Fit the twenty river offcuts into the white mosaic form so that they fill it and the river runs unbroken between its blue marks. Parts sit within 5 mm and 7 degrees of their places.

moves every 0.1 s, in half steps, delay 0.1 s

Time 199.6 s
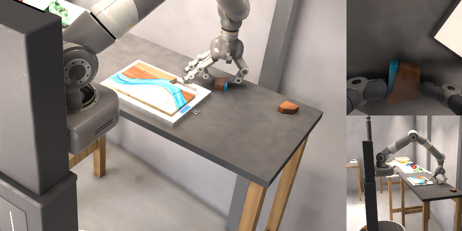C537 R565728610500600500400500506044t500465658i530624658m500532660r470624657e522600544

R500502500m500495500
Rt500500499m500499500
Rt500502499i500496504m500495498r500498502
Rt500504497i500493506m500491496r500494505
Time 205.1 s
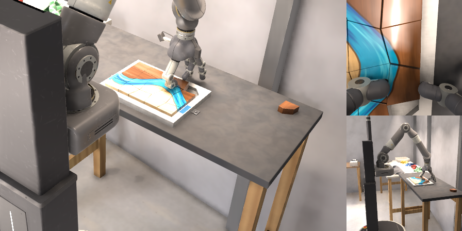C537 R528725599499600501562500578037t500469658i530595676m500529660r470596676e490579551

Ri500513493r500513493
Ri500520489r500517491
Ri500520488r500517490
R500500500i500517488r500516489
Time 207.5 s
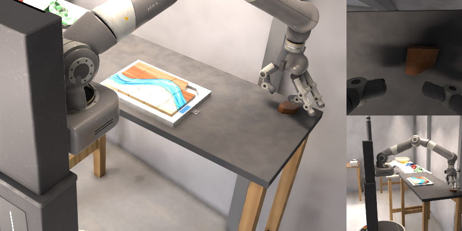C537 R613719579499600499577500436047t500464658i530625657m500534660r470622660e525615553

R522510502502506497500
R506506501502502497500
hold
hold
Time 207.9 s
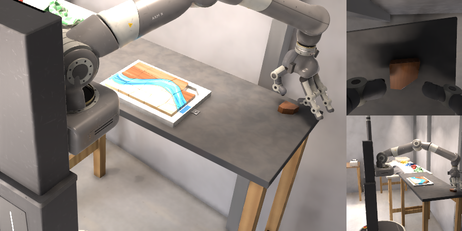C537 R620720579500600500571500430047t500464658i530625657m500534660r470622660e529622552

R500502500
hold
R500504500
R500512500
R500520500
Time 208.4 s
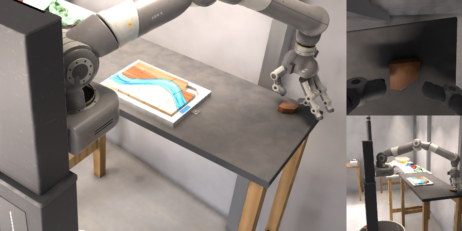C537 R620721579501600500572500430047t500464658i530625657m500534660r470622660e530623552

R500526500
R500528500500502500500
R500524500
R500518500500500500500t500499500m500499499r500503497
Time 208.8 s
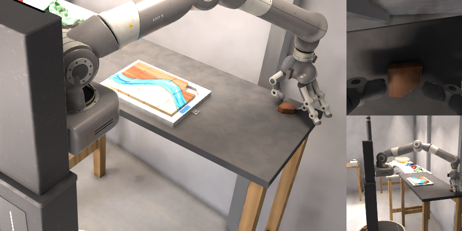C537 R620726579500600500571500430047t500464658i530625657m500534660r470622660e530625552

R500512500t500501500i500498502m500496499r500502498
Rt500503500i500500499m500496500r500503497
R500504500t500504500i500500499m500495501
R500502500i500501499m500496501
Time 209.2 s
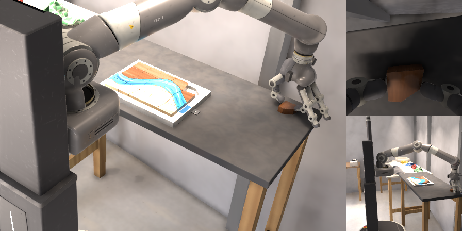C537 R620728579500600500571500430042t500465658i530623658m500531660r470620661e531626552

Rm500499500
Rt500504498i500499502m500496498r500503498
Ri500494505r500500499
Rt500505498i500493506m500494498r500498501
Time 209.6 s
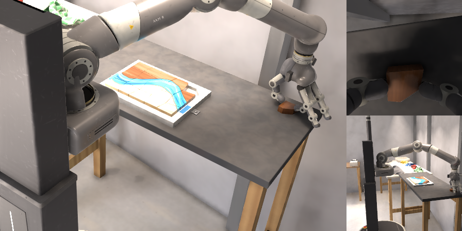C537 R620728579500600500571500430040t500467658i530623658m500530660r470621660e531626552

R500498500i500492506r500494505
R500492500t500505498i500492506m500492497r500492506
R498480499t500506498i500492506m500491497r500492506
R489470498500496500500i500492505r500492506
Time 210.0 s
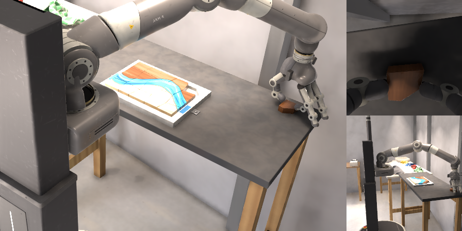C537 R620726579500600500571500430040t500467658i530613666m500530660r470613666e530625552

R464462498500484500500t500507497i500492505m500490496r500492505
R438460496499470502500i500492505m500489495r500492505
R412468495499460502500i500492505
R397480493500452500500i500492505r500493504
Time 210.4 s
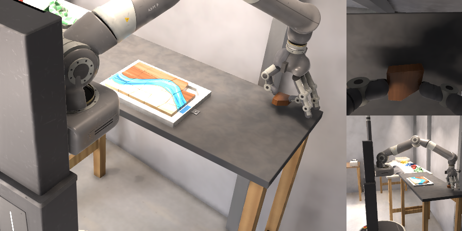C537 R610718579500600500582500442040t500467658i530605671m500530660r470605671e525614553

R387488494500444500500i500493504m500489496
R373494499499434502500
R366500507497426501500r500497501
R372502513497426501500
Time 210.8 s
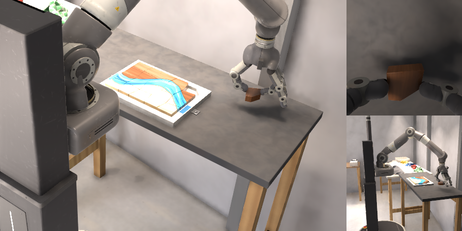C537 R584716578501600501599499485040t500467658i530598675m500530660r470600674e510592550

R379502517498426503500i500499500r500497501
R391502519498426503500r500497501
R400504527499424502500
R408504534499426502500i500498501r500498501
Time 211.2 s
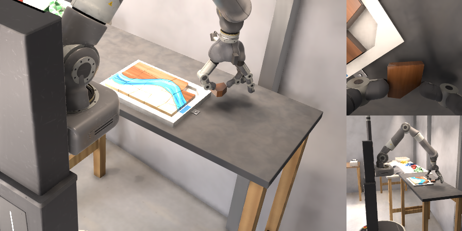C537 R555716583501600500587499549028t500471656i530596676m500522657r470596676e496578544

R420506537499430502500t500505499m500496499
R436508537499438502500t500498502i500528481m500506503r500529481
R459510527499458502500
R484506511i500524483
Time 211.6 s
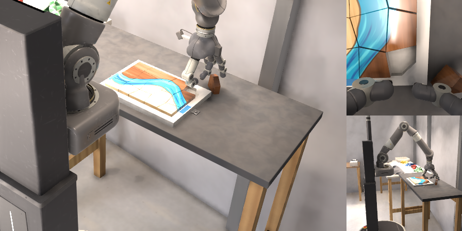C537 R541717590501600500557500582028t500473657i530615664m500524659r470616664e492576544

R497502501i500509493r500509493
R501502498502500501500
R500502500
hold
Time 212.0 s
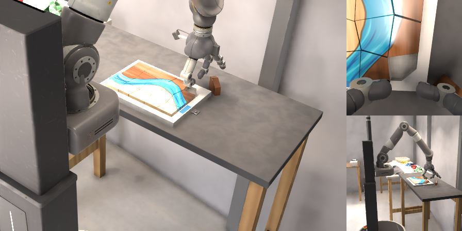C537 R541717590500600500556500583032t500471658i530625657m500526659r470625657e492576544

R500500500
R500478500
R500448500t500498500m500503500
R500422500t500492501m500508501
R500410500
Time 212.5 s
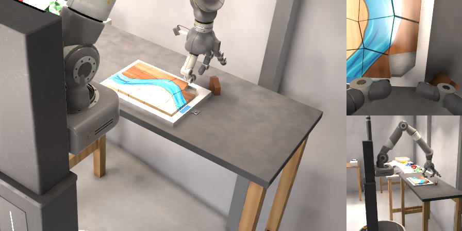C537 R541709591500600501556499583034t500470658i530624657m500527660r470625657e488572539

R501428503t500494500
R500458507
R501486510m500501500
R502500508
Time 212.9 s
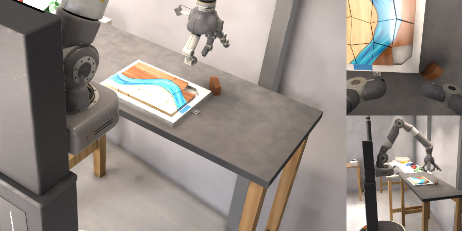C537 R541695592501600501556499583047t500464658i530624657m500534660r470625657e484569535

R501502505499500502500
hold
hold
hold
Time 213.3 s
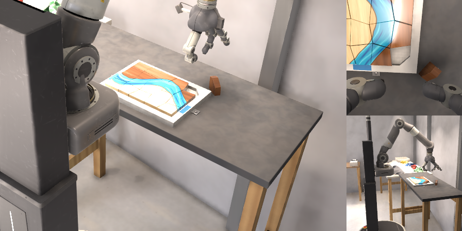C537 R541695592500600500556500583047t500463658i530624657m500534660r470625657e485569536

Rt500499502m500502501
Rt500490511m500511510
Rt500472519m500531518
Rt500457517m500545516
Rt500459509m500538508
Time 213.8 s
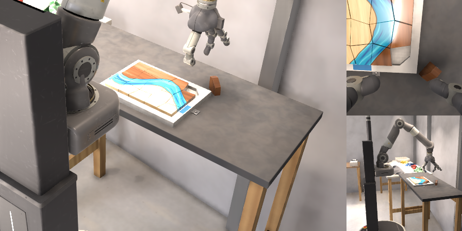C537 R541695592500600500556500583085t500447672i530624657m500555675r470625657e485569536

hold
Rt500485499m500512499
Rt500492498
hold
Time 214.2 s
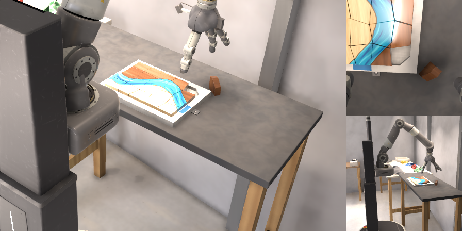C537 R541695592500600500556500583152t500411677i530624657m500588679r470625657e485569536

Rt500504499m500493500
R502504501500502500500t500510499m500488500
R503504502498508499500t500511499m500489499
R505506503498518499500t500510499m500490499
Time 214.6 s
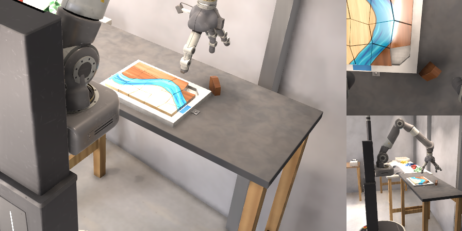C537 R542695593500600500558500581137t500418676i530624657m500579679r470625657e485569536

R507510504498528499500t500508500m500489500
R509512505499534497500t500507500m500488500
R510512506499536497500t500506500m500488500
R510512506498538499500t500507500m500489500
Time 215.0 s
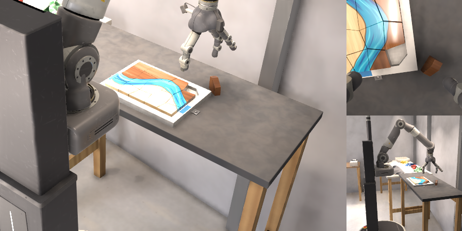C537 R543697594501600499574500567118t500426676i530624657m500567678r470625657e485570538

R510512506498538499500t500507500m500488500
R510512506498538499500t500508500m500488500
R510512506498538499500t500509500m500488500
R513512505497538498500t500509500m500488500
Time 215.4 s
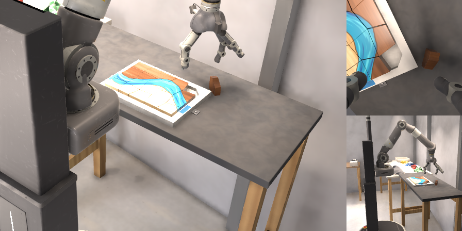C537 R545699595501600497591501542096t500433676i530624657m500553678r470625657e485573543

R510512506497538498500t500509500m500495500
R512512507498538499500t500509500m500495500
R510512506498538499500t500510500m500496500
R511512504498538499500t500510500
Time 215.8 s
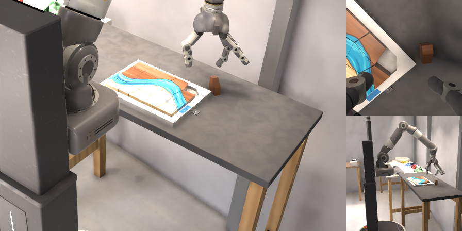C537 R548702596500600494600500510076t500445676i530624657m500544678r470625657e486576549

R510512506498536499500t500511500
R510512506497536501500t500501499m500496499
R512510507497538501500t500501500m500499500
R513512505497538501500t500501500m500499500
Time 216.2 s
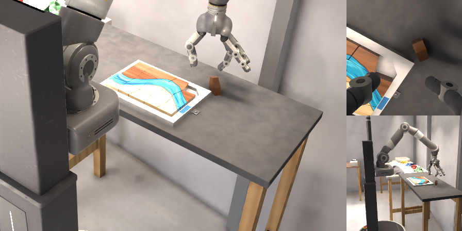C537 R550703597498600493599500484066t500452676i530624657m500540678r470625657e487579552

R511512504498538499500t500506499i500498502m500494499r500497502
R511512504498538499500t500505500i500501500m500501500r500499500
R512512507497538501500t500504499i500499501m500496499r500499501
R512512507499538502500t500501500i500501499m500504501r500502498
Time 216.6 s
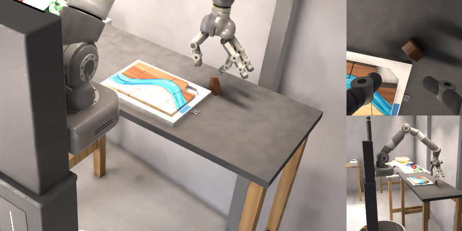C537 R553705599496600492590500456060t500455676i530625657m500538678r470623658e488583556

R513512505499538502500
R511512504499538502500
R510512506499536502500
R510512506497536501500
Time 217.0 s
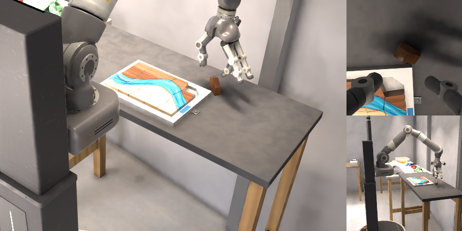C537 R556708600492599492573501431062t500456676i530623659m500541678r470624657e490587560

R511512504497538501500
R511514504499538502500
R513514505499536502500
R510514503499532502500
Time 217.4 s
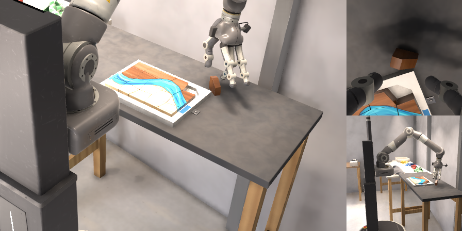C537 R558711601488599493547500412062t500456676i530623659m500541678r470624657e493592564

R508514502500524500500
R503512502502514501500
R502508501502508501500
hold
